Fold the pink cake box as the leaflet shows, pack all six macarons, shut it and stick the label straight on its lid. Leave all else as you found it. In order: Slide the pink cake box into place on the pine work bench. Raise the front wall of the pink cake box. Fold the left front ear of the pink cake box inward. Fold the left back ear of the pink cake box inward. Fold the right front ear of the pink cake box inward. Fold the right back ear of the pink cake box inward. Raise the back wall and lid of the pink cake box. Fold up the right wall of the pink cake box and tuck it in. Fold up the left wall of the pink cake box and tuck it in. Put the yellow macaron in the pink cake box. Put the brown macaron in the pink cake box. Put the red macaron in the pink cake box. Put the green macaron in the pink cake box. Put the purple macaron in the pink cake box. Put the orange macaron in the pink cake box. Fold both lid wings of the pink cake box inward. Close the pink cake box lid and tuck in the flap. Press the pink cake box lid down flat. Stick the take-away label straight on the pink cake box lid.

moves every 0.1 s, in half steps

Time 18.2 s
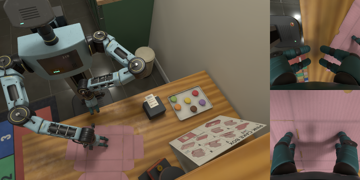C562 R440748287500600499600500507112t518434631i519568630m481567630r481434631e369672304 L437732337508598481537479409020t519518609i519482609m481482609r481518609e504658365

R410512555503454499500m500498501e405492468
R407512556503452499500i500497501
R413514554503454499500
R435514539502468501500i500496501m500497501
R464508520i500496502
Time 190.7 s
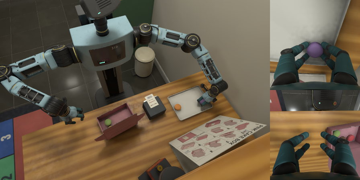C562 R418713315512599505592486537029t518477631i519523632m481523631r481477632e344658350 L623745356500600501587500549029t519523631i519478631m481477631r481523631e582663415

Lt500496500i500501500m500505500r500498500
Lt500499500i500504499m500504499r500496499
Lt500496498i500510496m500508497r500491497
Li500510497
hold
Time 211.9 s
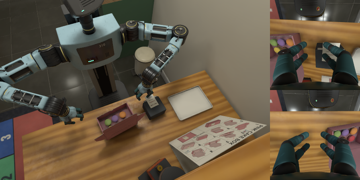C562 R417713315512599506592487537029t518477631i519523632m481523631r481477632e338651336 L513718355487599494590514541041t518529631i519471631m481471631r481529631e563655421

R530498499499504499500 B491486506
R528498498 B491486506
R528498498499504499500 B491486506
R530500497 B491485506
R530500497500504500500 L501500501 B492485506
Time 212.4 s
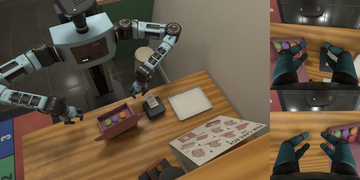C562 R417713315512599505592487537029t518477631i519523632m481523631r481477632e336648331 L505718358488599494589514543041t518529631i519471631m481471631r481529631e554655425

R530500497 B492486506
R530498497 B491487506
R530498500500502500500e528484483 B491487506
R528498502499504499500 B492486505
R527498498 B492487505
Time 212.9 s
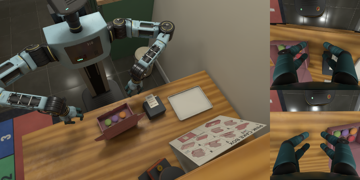C562 R417713315512599505592487538029t518477631i519523632m481523631r481477632e336646326 L499718361488599493588514545041t518529631i519471631m481471631r481529631e545656429

R524500495 B493488505
R524500498500502500500 B493488505
R526500499 B493488505
R523498499500504500500 B493489505
R521498500 B494490504
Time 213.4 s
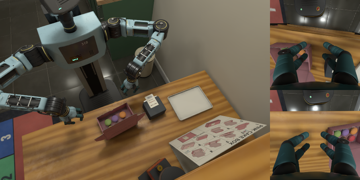C562 R417713315512599505592487537029t518477631i519523632m481523631r481477632e336644322 L492718363488599493587514547041t518529631i519471631m481471631r481529631e537656432

R520498499 B495491504
R518500500 B495492504
R516500500499502498500 B495493503
R514498501 B496494502
R511498501 B497494502
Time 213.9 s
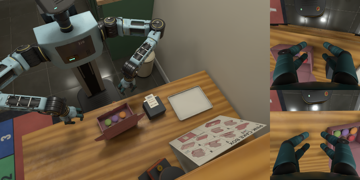C562 R417713315512599505592487537029t518477631i519523632m481523631r481477632e336644320 L488718364488599493587514548041t518529631i519471631m481471631r481529631e532656434

R510498500500502500500 B497495502
R507500499 B498496502
R506498501 B498498501
B499499501
hold
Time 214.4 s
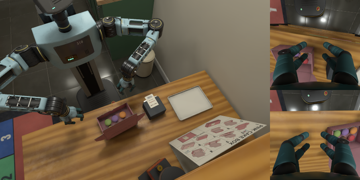C562 R417713315512599505592487537029t518477631i519523632m481523631r481477632e336643319 L486718365488599493586514548041t518529631i519471631m481471631r481529631e530656435

hold
hold
R498500501
hold
hold
R496490483497486493500 L516488495493514501500
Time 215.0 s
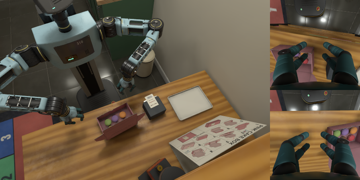C562 R417713315512599505592487538029t518477631i519523632m481523631r481477632e336643319 L486718365488599493587514548041t518529631i519471631m481471631r481529631e530656435

R494480464493470488500 L536476487486526501500
R494474451491460482500 L547468482481536502500
R493472447489458480500 L551466480478540502500
R495472445489456480500 L551466480478540502500
R493472444488456482500 L552466479478540502500
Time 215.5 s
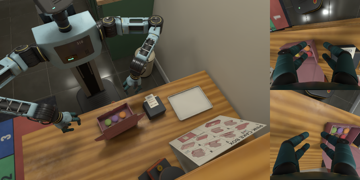C562 R417708304524597504574479563029t518477631i519523632m481523631r481477632e330646321 L496712360483597483596521521041t518529631i519471631m481471631r481529631e530656442

R493474444488456482500 L552466479478540502500
R493472444489458480500 L552466479478540502500
R492474445489458480500 L553468480477540503500
R495474445489458480500 L552466479477540503500
R501476450488456482500e502504499 L552466479478538502500
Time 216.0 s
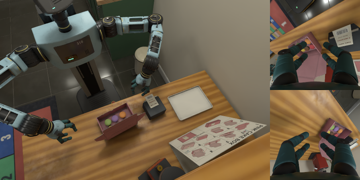C562 R416702292536593507547475585029t518477631i519523632m481523631r481477632e327648322 L508704355474593474596524488041t518529631i519471631m481471631r481529631e530656446

R509480457488456482500t500498500i500503500m500502500r500498500e511502494 L552466479477538500500
R518484465488456479500e518502491 L552468479478540502500
R529488472488456479500 L553468480478540502500
R538494480488456479500 L552468479478540502500
R544498485489458480500 L550468476476540502500t500496500i500504500m500504500r500496500
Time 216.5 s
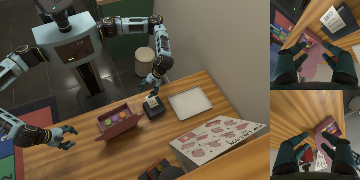C562 R422699285546588513513478597034t518475631i519525632m481525631r481475632e331649320 L519697350464588469588521457041t518529631i519471631m481471631r481529631e530656444

R550500488489458480500 L542474469477540503500t500497500i500506499m500505499r500495499e500496462
R552500491489458480500 L531482462478540502500t500497500i500503500m500503500r500497500e500498452
R553502493488456479500 L518492452478538502500t500498500i500505499m500504500r500495499e496498441
R553502493488456479500 L506502441477538500500t500501500i500500501m500499500r500500501
R555502492488458479500 L493512431477538500500t500500501i500499500m500500501
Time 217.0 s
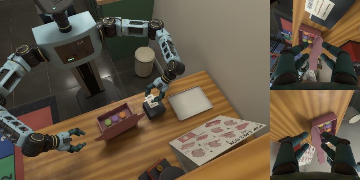C562 R434700283553582524478486597034t518475631i519525632m481525631r481475632e341653316 L524695340452582468570513430033t518525631i519476631m481476631r481524631e530656434

R555500492489458480500 L483520421478540502500r500501500
R555502492489458480500 L476524416478540502500t500499500i500499500
R552502494489460480500 L473526419478536502500
R536500497492472486500 L478520444484524500500
L486510470490512500500
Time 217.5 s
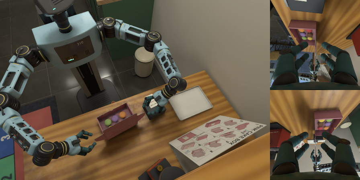C562 R444700281555577533452496587034t518475631i519525632m481525631r481475632e355657314 L521700324443577471550504413034t518525631i519475631m481475632r481525631e525659414

R503498503497496497500 L492502493
R499498506
hold
hold
hold
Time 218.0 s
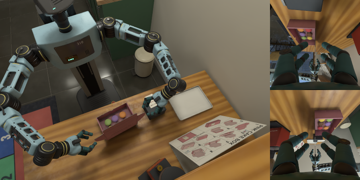C562 R445700281555577533451497587034t518475631i519525632m481525631r481475632e356657314 L520700324443576470549503413034t518525631i519475631m481475632r481525631e525660413

hold
L496498501
hold
hold
hold
R508512507t500505500i500495500m500495500r500505500e513498500 L487512497t500495500i500505500m500505499r500496500
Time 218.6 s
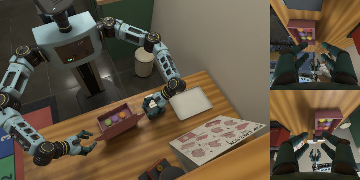C562 R445700281555577533451497587034t518475631i519525632m481525631r481475632e356657314 L520700324443576470549503413033t518525631i519475631m481475632r481525631e525660413

R516526513t500503499i500493498m500494498r500507498 L477526490
R522536518t500504500i500495500m500496500r500504500 L469536487499502498500t500499500i500502500m500503499r500499500
R523540520t500503499i500494498m500494498r500506498 L469540487t500496499i500507498m500508498r500494499
R526540520497502500500t500501500i500500501m500500501r500500501 L469540487t501500500i500501500m500499500r500501500
R525536518i500501500r500499500 L469538487t500496499i500506499m500505499r500495499
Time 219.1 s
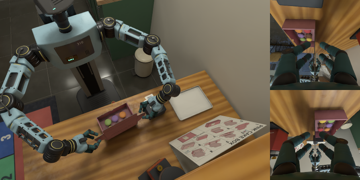C562 R450708285555577533451498587023t518480630i519519631m481519631r481481631e358659313 L514708320443577470548502413022t519519631i519481630m481481630r481520630e524663411

R517524515t500500501m500502501 L477526490t500501501i500499501m500498501r500500501
hold
hold
R498500504t500505500i500496500m500495500r500505500 Lt500495500i500504500m500504501r500495500
Li500505500
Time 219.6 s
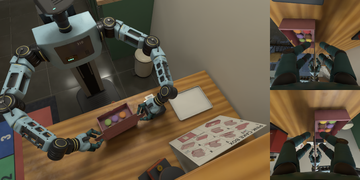C562 R452710286555577532452498587020t518483631i519519631m481518631r481482631e359661313 L512711319443577470548502413019t518518631i519483631m481482631r481518631e523665410

Rt500505500i500496500m500495500 Lt500494500i500505500m500505500r500495500
Rt500505500i500496500m500495500r500505500 Lt500495500i500505500m500506500r500495500
Rt500505500i500496500m500495500r500505500 Lt500495500i500505500m500506500r500495500
Rt500505500i500496500m500495500 Lt500494500i500505500m500505500r500495500
Rt500505500i500496500m500495500r500505500 Lt500494500i500505500m500506500r500495500
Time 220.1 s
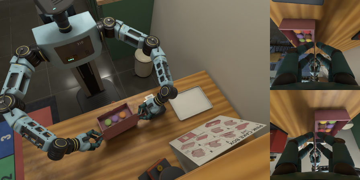C562 R452710286555577532452498587006t518490631i519513631m481511631r481489631e359661313 L512711319443577470548502413003t518509631i519490631m481490631r481510631e523665410

Rt500505500i500496500m500495500r500505500 Lt500494500i500505500m500506500r500495500
Rt500505500i500496500m500495500r500505500 Li500505500r500495500
Ri500496500m500495500r500505500 Lt500497498i500504498m500504498r500497498
Rt500500499i500495500m500499500r500499500 Lt500493496i500510495m500510494r500491495
Rt500504498i500495498m500493497r500506498 Lt500490494i500515491m500516491r500486492
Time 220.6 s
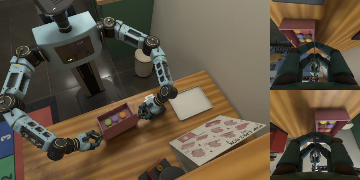C562 R452710286555577532452498587000t518493632i519509631m481507632r481491632e359661313 L512711319443577470548502413000t518506631i519492631m481493631r481507631e523665410

Rt500509496i500490495m500487493r500512494 Lt500489495i500516492r500485493
Rt500513494i500486492m500483491r500517491 Lr500486493
R497498503500502500500 L498498504499498498500t500490495
R495498507500516500500t500510495 L496498508500486497500e509492518
R493500511500530500500i500486493 L492498512500470497500e520488541
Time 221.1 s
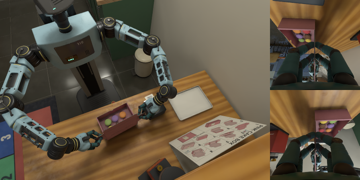C562 R452711286557577529456498590000t518495631i519508630m481506631r481493631e358660313 L512711319445577468552502415000t518505631i519493631m481494631r481507630e524664411

R493498516499542498500 L490498516499460498500
R492500519497546500500 L487498518499454498500
R492500519497546500500 L485498517497454500500
R493500521499546498500 L484500515497454500500
R493500521499546498500e468466508 L484500515497454500500
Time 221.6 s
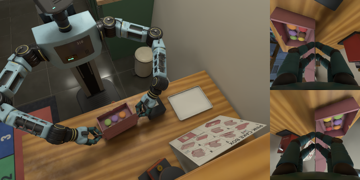C562 R451711289563577508488500599000t518495631i519508630m481507631r481494630e347656315 L510711322460577451577500437000t518506631i519493631m481494631r481506630e529662425

R495502522499546498500 L484500515497454500500
R496502521497546497500 L483502514497454500500e507482538
R498502522497546497500 L482502512496454501500
R499502521497546497500 L482502512494454499500
R500504523496546495500m500483491r500514493 L480502511494454499500
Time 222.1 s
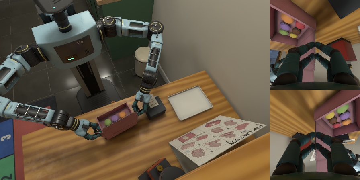C562 R450711293563576484521503598000t518495631i519508630m481507631r481494630e343648316 L507711325480576438594497466000t518506631i519493631m481493631r481506630e530659433

R500504523498548494500 L480504511494454499500
R502504522498548494500 L478504510494454499500
R503504520497548493500 L478504508493454501500
R505504519495548494500 L479504506492454499500
R507504518494548492500 L478506505490454500500
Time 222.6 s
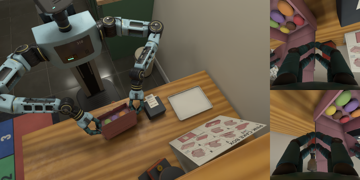C562 R451711297557572461553504585000t518495631i519508630m481507631r481494630e346647316 L503711326503572431600496500000t518506631i519493631m481493631r481506630e530659434

R507506518494548492500 L478506505490454500500
R507506518494546489500 L477506503490454500500e494510461
R507506518494546489500e556514493 L477506503490454500500e491512453
R508506517494546489500 L478506502489454499500
R508506517494546489500 L480508501487454500500
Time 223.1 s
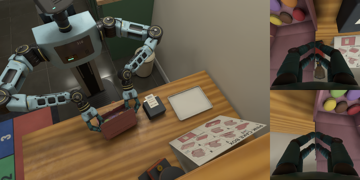C562 R452712301545566441578502562000t518495631i519508630m481507631r481494630e356651314 L499712327526567430594498533000t518506631i519493631m481494631r481506630e529662428

R508506517496546488500 L480508501487454500500
R508508517493544488500 L478510502484456500500
R501514520485534484500 L479516509478468495500
R492520525474520480500 L481522518470482488500
R487526528465508479500 L482528525465492482500
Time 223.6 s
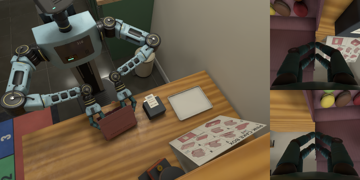C562 R452715305536554424591498542000t518495631i519508630m481507631r481494630e368656314 L496714329545554428584502554000t518506631i519493631m481493631r481506630e526668419

R484530528461504477500e536540507 L483532527461496480500e496532498
R486534527460502479500 L486536527460498479500e487548497
R486536527458500477500 L487538526460500479500
R487538526458500477500 L488542523460500479500
R488534523460500479500 L489540522462500479500
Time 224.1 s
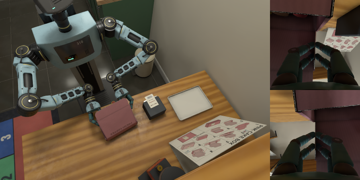C562 R449721310542523412591495542000t518495631i519508630m481507631r481494630e376666316 L493721334551523417584506554000t518506631i519493631m481493631r481506630e524678418

R493524516473500486500 L491530515472500484500
R495512509e509528508
R498504504495500497500
Rm500482490r500513493 L498504501
R498498501
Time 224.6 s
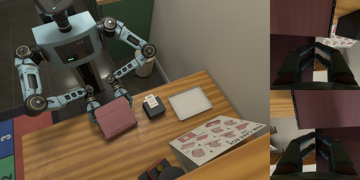C562 R449724311543512411590494543000t518495631i519508630m481507631r481494630e380673318 L492723335552512415585506553000t518506631i519493631m481493631r481506630e522683418

hold
Rt500505498i500493497m500491496r500507497 Li500515492r500488494
Rt500501500i500501500m500501500r500501500e492506499
Rt500498500i500502500m500502500r500498500
Rt500496500i500504500m500504500r500496500
Rt500488500i500510500m500510500r500489500
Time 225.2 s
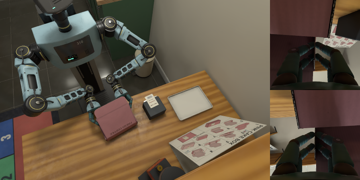C562 R449723311543512410590494543004t518491631i519511631m481510631r481490631e379673318 L492723335552512415585506553000t518506631i519493631m481493631r481506630e522683418

Rt500486499m500510500r500487500
Rt500487499i500506500r500492500
Rt500493499
Rt500501500
hold
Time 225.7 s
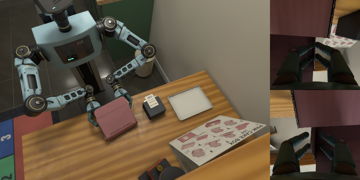C562 R449723311543512411590494543024t518478631i519519631m481519631r481481631e379673318 L492723335552512415585506553000t518506631i519493631m481493631r481506630e522683417

hold
hold
R497500503
R498500504e490514500
R489496524500498503500i500501500m500501500r500499500e480526501
R474490557499498506500e477542506
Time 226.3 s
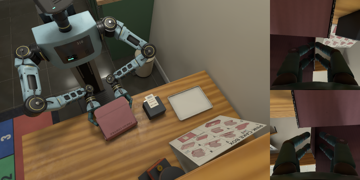C562 R448723312543512411590495543022t518480631i519519631m481519631r481481631e377675318 L492723335552512415585506553000t518506631i519493631m481493631r481506630e522683417

R470482571496494514500e484530505
R481478559492490525500
R494478538489486534500
R503478526490484539500
R506478523490482542500
